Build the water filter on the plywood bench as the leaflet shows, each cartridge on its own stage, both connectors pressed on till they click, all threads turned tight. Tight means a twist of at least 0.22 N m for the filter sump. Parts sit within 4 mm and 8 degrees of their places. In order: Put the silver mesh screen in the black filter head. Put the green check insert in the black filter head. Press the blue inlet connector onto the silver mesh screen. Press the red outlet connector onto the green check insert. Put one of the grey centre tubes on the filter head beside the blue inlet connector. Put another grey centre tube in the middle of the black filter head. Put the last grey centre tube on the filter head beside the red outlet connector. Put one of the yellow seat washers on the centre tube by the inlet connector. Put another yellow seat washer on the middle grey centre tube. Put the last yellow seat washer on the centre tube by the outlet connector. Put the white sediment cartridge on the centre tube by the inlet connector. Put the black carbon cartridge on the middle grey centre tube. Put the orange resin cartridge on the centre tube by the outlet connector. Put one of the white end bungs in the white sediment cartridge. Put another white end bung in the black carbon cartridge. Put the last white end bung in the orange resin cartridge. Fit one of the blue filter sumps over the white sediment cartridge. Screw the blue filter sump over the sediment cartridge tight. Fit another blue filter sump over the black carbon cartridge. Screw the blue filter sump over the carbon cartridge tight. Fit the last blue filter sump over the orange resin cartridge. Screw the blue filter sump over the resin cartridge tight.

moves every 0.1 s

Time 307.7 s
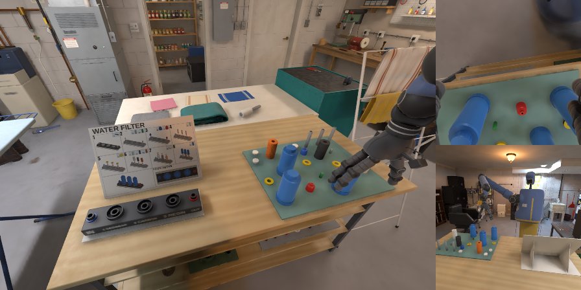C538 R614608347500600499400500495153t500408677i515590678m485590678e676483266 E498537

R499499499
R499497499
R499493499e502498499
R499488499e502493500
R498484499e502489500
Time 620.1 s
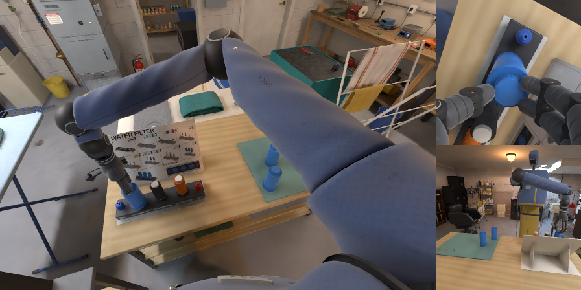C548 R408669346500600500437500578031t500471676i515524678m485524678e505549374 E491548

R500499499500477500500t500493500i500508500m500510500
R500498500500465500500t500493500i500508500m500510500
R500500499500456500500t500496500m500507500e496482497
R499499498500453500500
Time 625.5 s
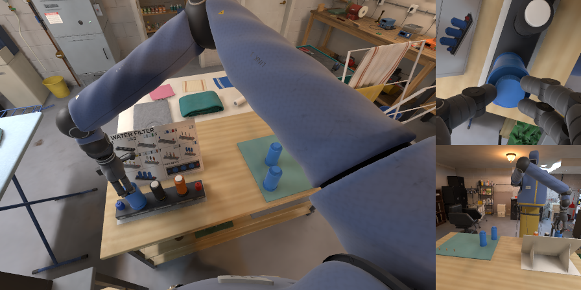C548 R408669346500600499546499411027t500474676i515524678m485523678e499528369 E491548

R501499497500550500500
R501499497500550500500
R501499497500550500500e507523506
R501499497500549500500
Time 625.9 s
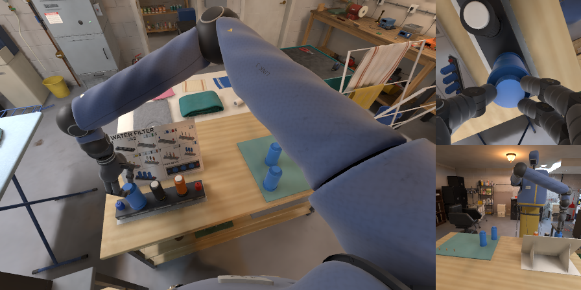C548 R408669346499600499471499404027t500474676i515524678m485523678e503538373 E491548

R500499497500549500500
R500499497500548500500e505520503
R500499497500548500500
R499499497500548500500
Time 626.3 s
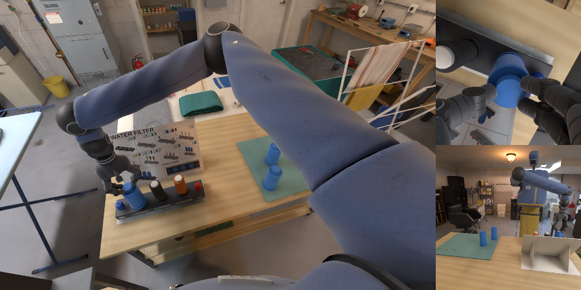C548 R408668346499600500414499449027t500474676i515524678m485523678e506546374 E491548

R499499497500548500500
R499499497500547500500e501517501
R499499497500548500500
R498499497500549500500
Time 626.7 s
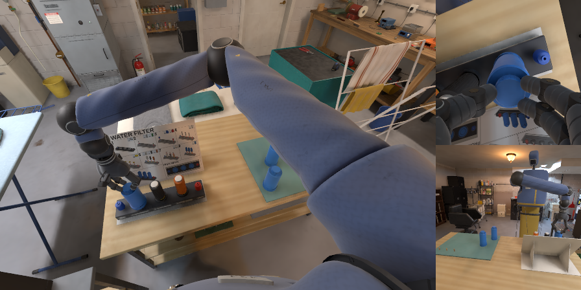C548 R408669346500600500401500511027t500474676i515524678m485523678e507555375 E491548

R498499498500547500500
R498499498500542500500e498503499
R498499498501533500500e495482499
R498499499501521500500e495482499
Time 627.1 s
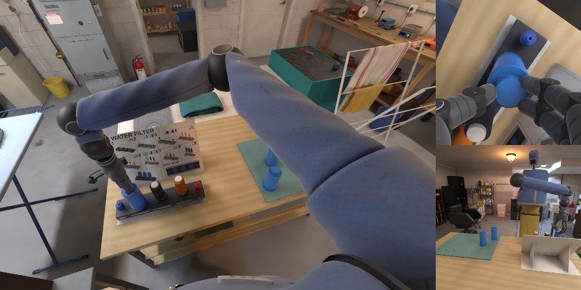C548 R408670346500600500429500571027t500474676i515524678m485523678e507557375 E491548

R499498499500509500500
hold
hold
Rt500519493i500486495m500486495
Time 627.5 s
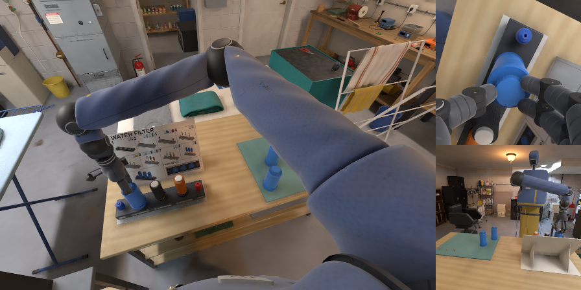C548 R408669346500600500439500580027t500474676i515524678m485523678e507555375 E491548

R498499499500499500500t500506498i500496499m500496499e496487499
Rt500499500i500501500m500501500e495480499
R499499499500497500500t500498500i500502500m500502500
R499499499500488500500t500498500i500504500m500504500e498490499
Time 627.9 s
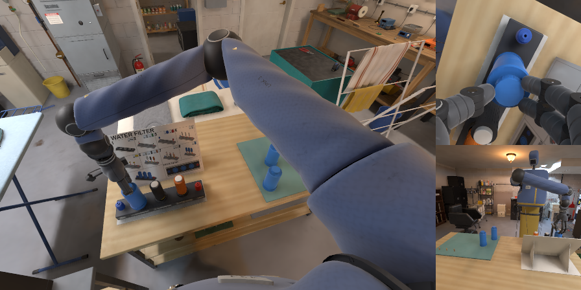C548 R408670346500600500438500578032t500471677i515525678m485524678e505549375 E491548

R499499499500477500500t500497500i500505500m500505500
R500498498500465500500t500492500i500508500m500509500
R500498498500456500500e497482498
R500499499500452500500t500496500
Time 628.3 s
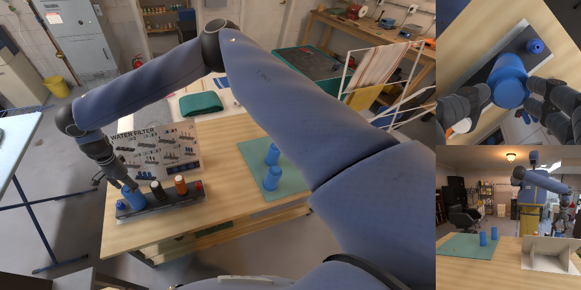C548 R408669345500600500408500539046t500464677i515533678m485532678e504542373 E491548

R499499500500451500500
R500499499500454500500
R500498499500458500500
R500499498500459500500
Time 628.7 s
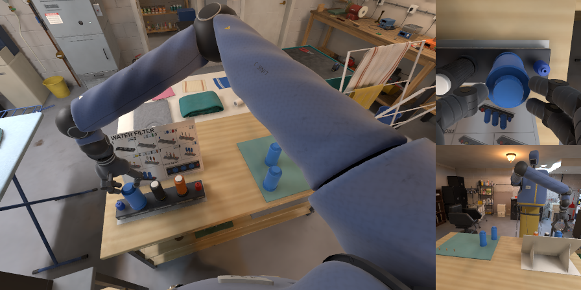C548 R408669346500600500403500477049t500463677i515534678m485534678e501535372 E491548

R500498499500456500500
R500498499500452500500
R500499499500450500500e492479492
R500499499500449500500
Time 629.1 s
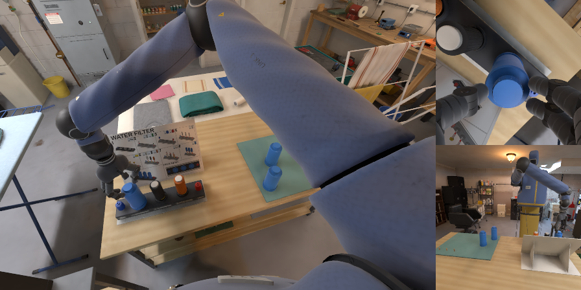C548 R408669346500600500449500414049t500464677i515534678m485534678e498526369 E491548

R499498498500450500500e490478490
R499498499500450500500
R500499499500450500500e488479488
R500499499500449500500
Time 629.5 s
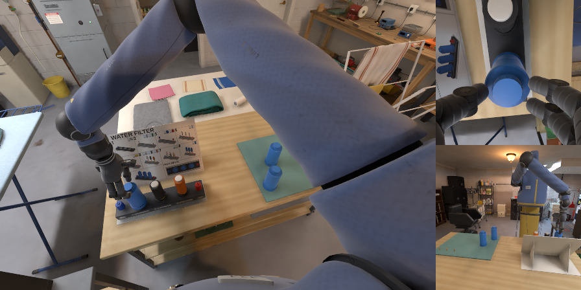C548 R408669346500600500513500401049t500464677i515534678m485534678e493516363 E491548

R500498499500449500500e487477485
R500498499500449500500
R500498499500449500500
R500499499500450500500
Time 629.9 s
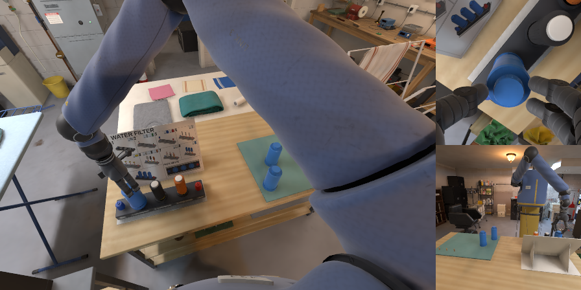C548 R408669346500600500585499448049t500464677i515534678m485534678e487506356 E491548

R501499499500455500500e492491491
R501499498500459500500e501501501
R501499500500460500500e504505505
R501499500500460500500e503504504
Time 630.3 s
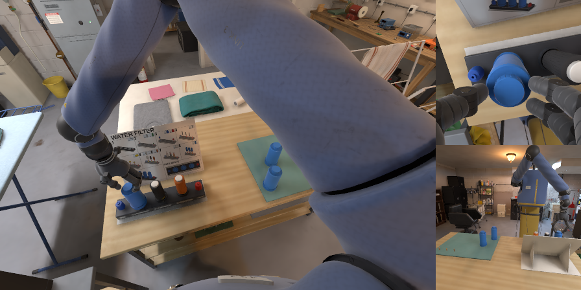C548 R408669346501600500600499504049t500464677i515534678m485534678e485504354 E491548

R500498499500460500500e500502501
R500498498500459500500e500502501
R500499498500460500500e499500499
R500499499500465500500e503506504
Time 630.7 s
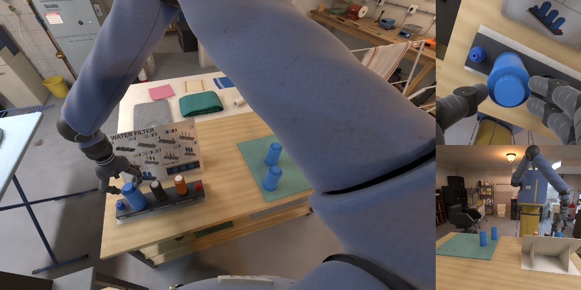C548 R408669346500600500579500561049t500464677i515534678m485534678e485504354 E491548

R500499499500470500500e508513511
R501499500500481500500e508511510
hold
hold
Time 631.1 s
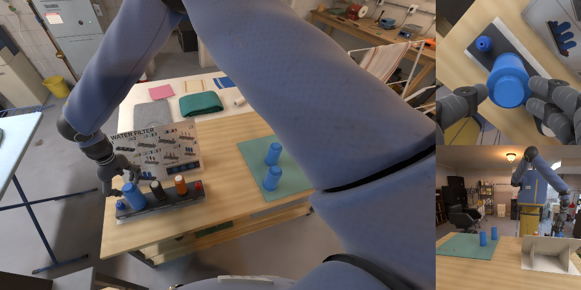C548 R408669346500600500551500586049t500464677i515534678m485534678e487507357 E491548

hold
Rt500502500i500499500m500499500
Rt500505500i500495500m500495500
Rt500505500
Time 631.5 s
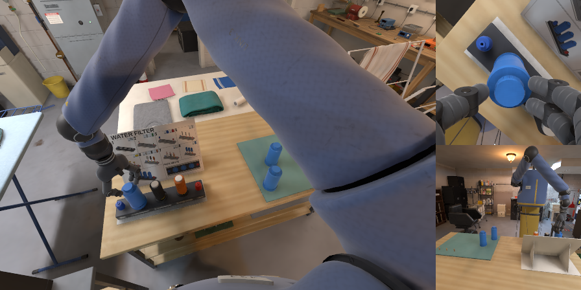C548 R408669346500600500551500586045t500465677i515533678m485533678e487506357 E491548

Rt500505500i500495500m500495500
Rt500505500i500495500m500495500
Rt500505500i500495500m500495500
Rt500505500i500495500m500495500
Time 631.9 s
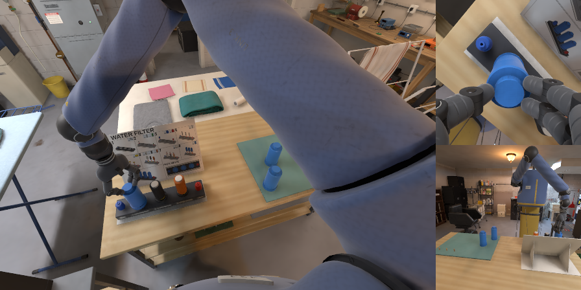C548 R408669346500600500551500586034t500471677i515527678m485528678e487507357 E491548

Rt500500499i500495500m500495500
Rt500503499i500499500m500499500
Rt500513495i500492497m500492497
Rt500524491i500485494m500485494
Rt500528488i500480492m500480492
Rt500527489i500481493m500481493
R500498499500508500500e508513510
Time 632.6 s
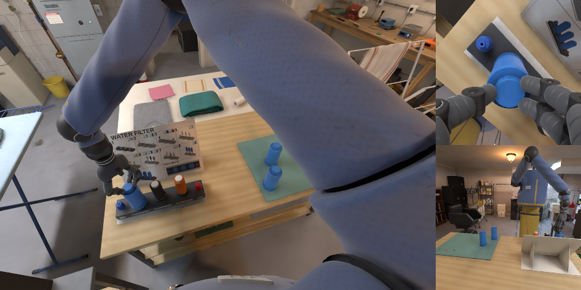C548 R408669346500600500551500586027t500474676i515524677m485524677e487507357 E491548

R501498499500519500500
R501498500500532500500
R501498499500543500500
R501498499500550500500
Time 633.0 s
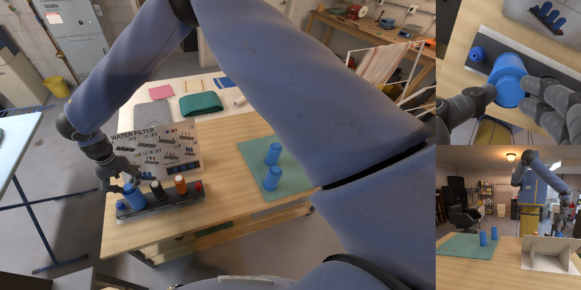C548 R408669346500600499584500554027t500474676i515524677m485524677e493515363 E491548

R501498499500551500500
R501498498500551500500
R501498498501550500500
R501498498500551500500e509523509
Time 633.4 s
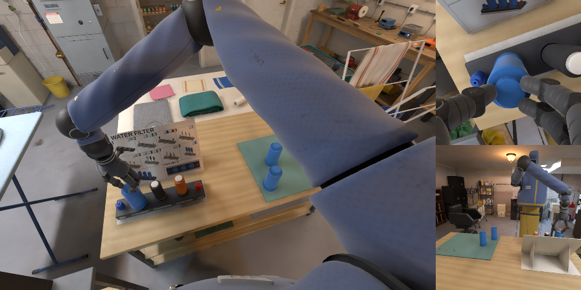C548 R408669346500600500598500480027t500474676i515524677m485524677e498526368 E491548

R501498498500551500500
R501498497500550500500
R501498497500549500500
R501498497500549500500
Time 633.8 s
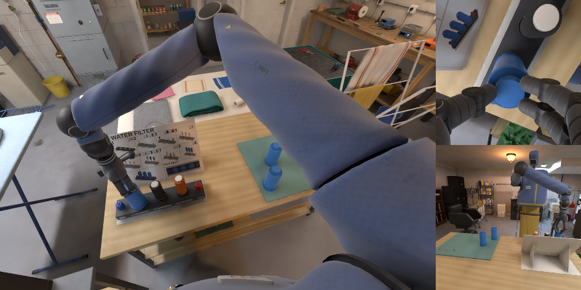C548 R408669346500600500556500417027t500474676i515524677m485524677e503537372 E491548

R501498497500548500500e507521505
R500498497500547500500
R500498497500548500500
R500498497500548500500e505520503
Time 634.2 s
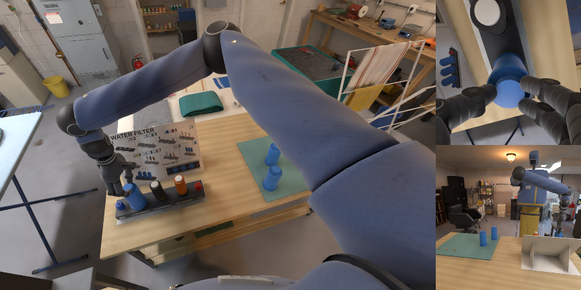C548 R408669346500600500486500401027t500474676i515524677m485524677e505546374 E491548

R500498497500549500500
R499498497500548500500
R499498497500549500500e504519501
R499498497500549500500
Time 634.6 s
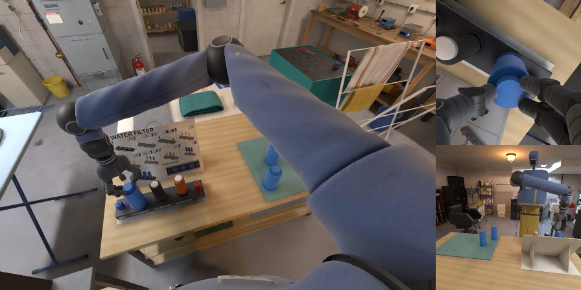C548 R408669346500600500422500437027t500474676i515524677m485524677e507554375 E491548

R499499497500548500500
R499498498500546501500e503511501
R499498498500537501500e498493500
R498498498500528500500
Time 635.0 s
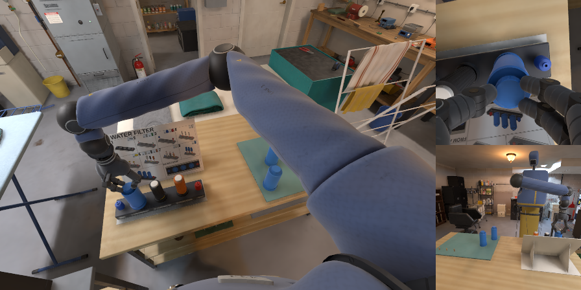C548 R408669346500600500400500499027t500474676i515523677m485524678e508557375 E491548

R498499498500521500500e494476498
R498499499500517500500e493470499
R499499499500513500500
R499498499500509501500
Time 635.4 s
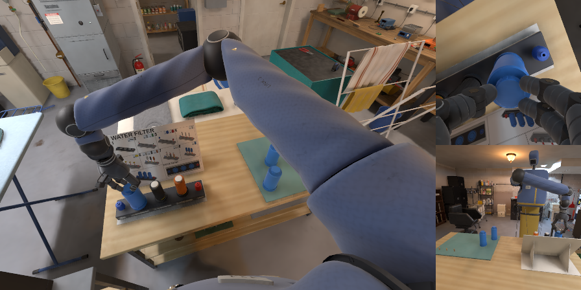C548 R408670346500600500403500525027t500475676i515523677m485524677e505550375 E491548

R499499499500505501500e500491500
hold
hold
hold
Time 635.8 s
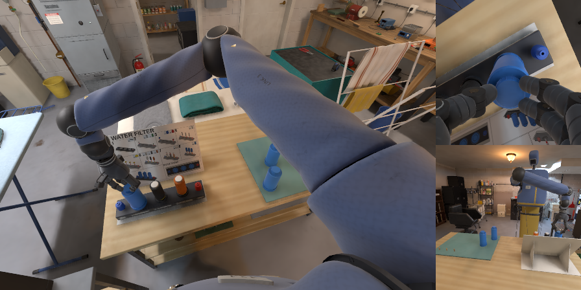C548 R408670346500600500404500528027t500475676i515522677m485524677e505547374 E491548

Rt500518494i500487496m500486496
Rt500505499i500496499m500496499
Rt500499500i500501500m500501500
R499499500t500498500i500502500m500502500
Rt500497500i500503500m500503500
R499499499500501500500t500497500i500505500m500504500
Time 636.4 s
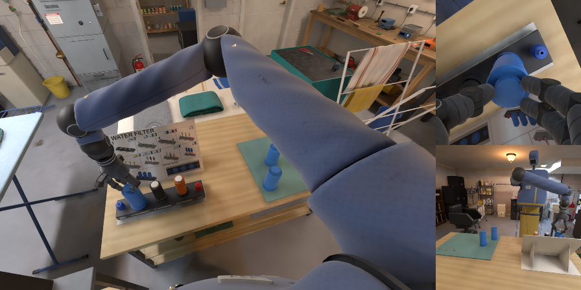C548 R408670346500600500404500529033t500471676i515525678m485526678e505547374 E491548

Rt500492500i500510500m500507500
Rt500492500i500508500m500506500
Rt500496500m500505500
hold
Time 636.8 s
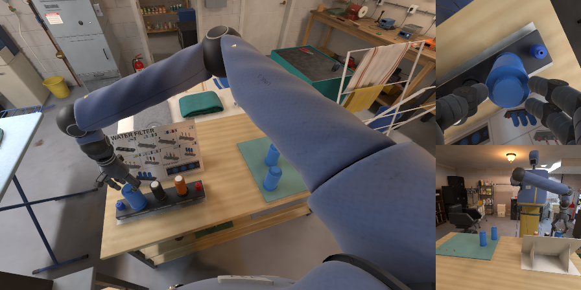C548 R408670346500600500404500529048t500463677i515534678m485534678e505547374 E491548

hold
hold
R500492499t500495500i500506500m500506500e499487499
R501484499t500487500i500514500m500514500e498470497
R506476500500498500500t500487500e504470499
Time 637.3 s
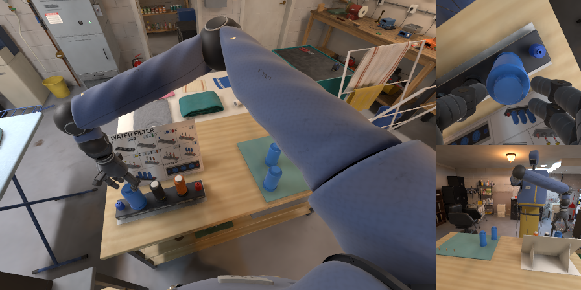C548 R408667346500600500404500529054t500461677i515537678m485537678e504540373 E491548

R514472503500495500500i500509500e516476504
R526474510500491500500
R538481514500487500500
R546489517499484500500
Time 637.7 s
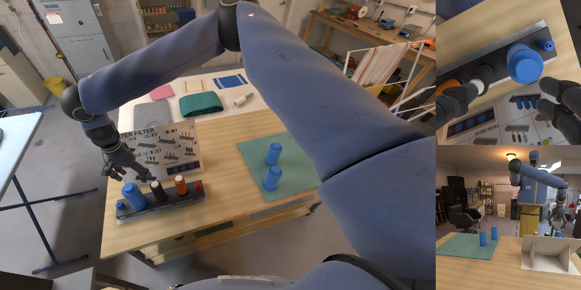C548 R419656350499600501401499516075t500450677i515548678m485548678e516530377 E491548

R550495518499483499500e546487510
R550499519500482499500e546487508
R550500518500482499500e547490507
R550500518500482499500e549492506
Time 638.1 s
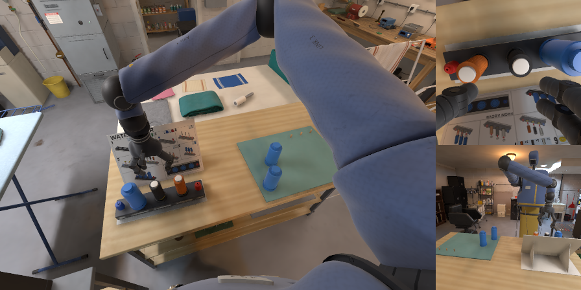C548 R438655358499600500400499492076t500450677i515548678m485548678e537524381 E491548

R549500518500482499500e548492504
R550500519500482499500e549493502
R549500519500483499500e553501502
R549500518500483499500
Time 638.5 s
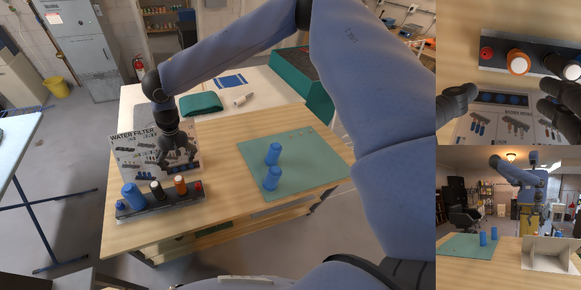C548 R463656368499600500408499462076t500450677i515548678m485548678e559522382 E491548

R550500519500482499500
R549500518500482499500
R550501518500482499500e548495492
R548500518500483499500e546492490
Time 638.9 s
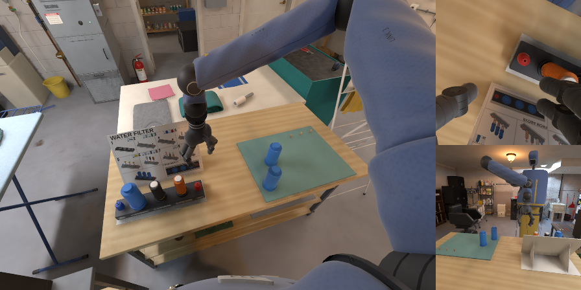C548 R485656376499600500422499438076t500450677i515548678m485548678e581520379 E491548

R549499519500483499500e546495489
R550499519500482499500e547496487
R550500518500482499500e544497486
R550500518500482499500e542497485
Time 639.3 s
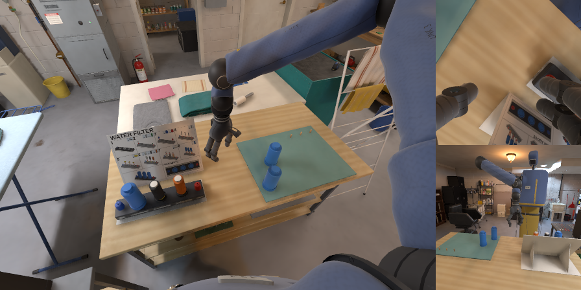C548 R505656384499600499439499421076t500450677i515548678m485548678e601517374 E491548

R550500519501482499500e543496483
R549500518501483500500e541501482
R550499518500482499500e543508482
R550499518500482499500e545516481
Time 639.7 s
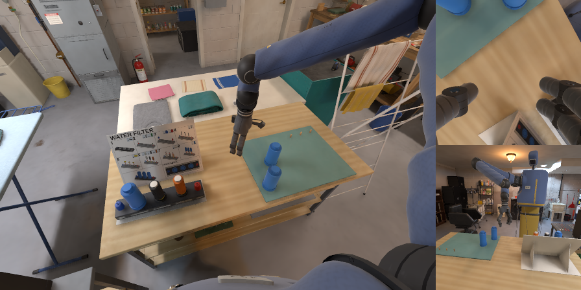C548 R530657394499600499466499406076t500450677i515548678m485548678e620518366 E491548

R549501518500482499500e543521481
R550501519501482499500e537513480
R549499519501483499500e532505480
R549499519501483499500e533516480
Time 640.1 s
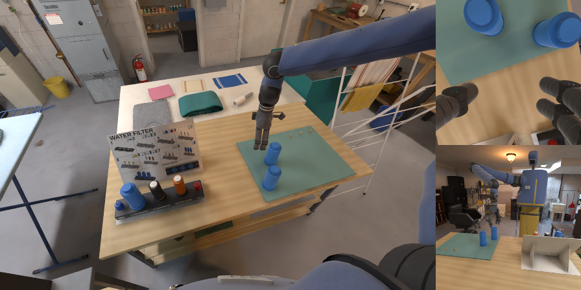C548 R552658403499600499493499400076t500450677i515548678m485548678e637523357 E491548

R548502517500482499500
R547510517500483499500
R541516515501485500500
R529522511501489500500e513523493
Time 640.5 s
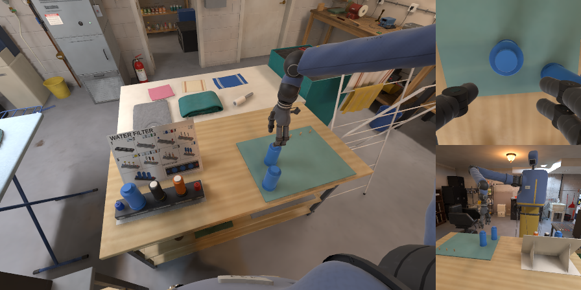C548 R570661411499600499516499401076t500450677i515548678m485548678e648529350 E491548

R516523505501494499500e506526499
R507518501
R501509500
hold
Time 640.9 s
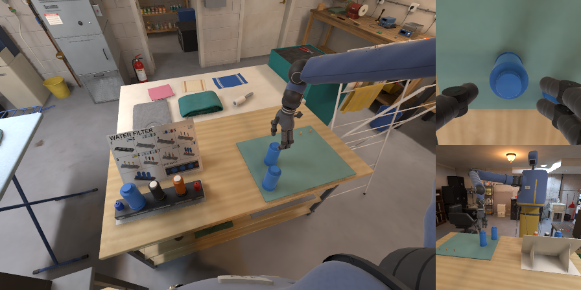C548 R577670413500600499525499403076t500450677i515548678m485548678e650536349 E491548

R498499498
hold
hold
hold
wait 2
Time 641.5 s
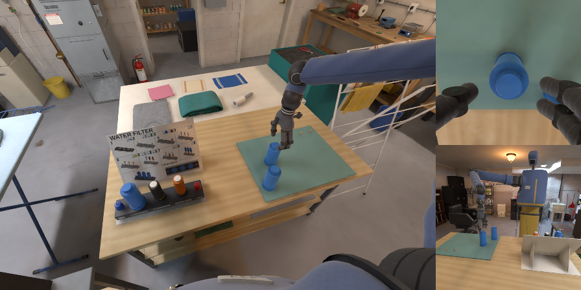C548 R577671413500600500524500403076t500450677i515548678m485548678e650536349 E491548

R498498499
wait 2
R499498498
hold
R499501499
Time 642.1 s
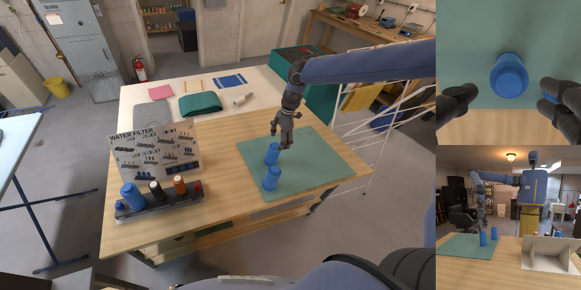C548 R577671413500600500524500403076t500450677i515548678m485548678e650536349 E491548

R499507499
R500514498
R500520498
R499521498
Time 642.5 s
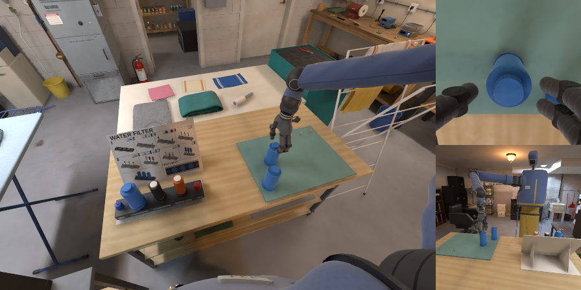C548 R577677413500600500524500403076t500450677i515548678m485548678e649539351 E491548

R499518499
R500513499
R499508498
R499504498
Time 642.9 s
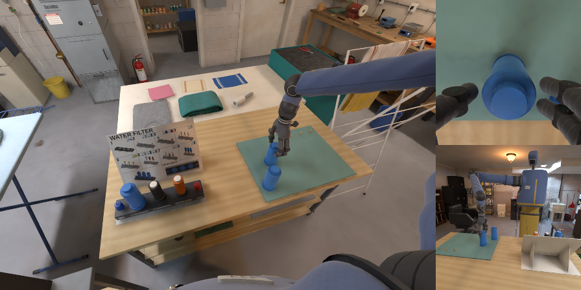C548 R577684413500600500524500403076t500450677i515548678m485548678e648543352 E491548

hold
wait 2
R499499498t500505500i500495500m500495500
hold
Rt500505500i500495500m500495500
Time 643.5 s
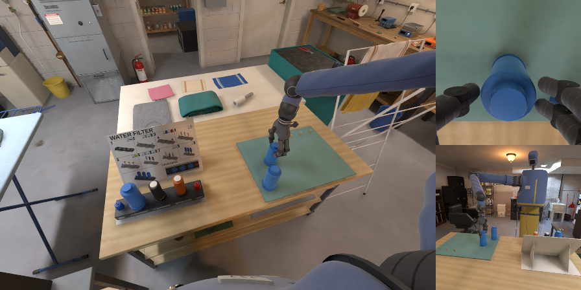C548 R577685413500600500524500403069t500454677i515545678m485545678e648543352 E491548

Rt500505500i500495500m500495500
R499498499t500505500i500495500m500495500
Rt500505500i500495500m500495500
Rt500499500i500495500m500495500
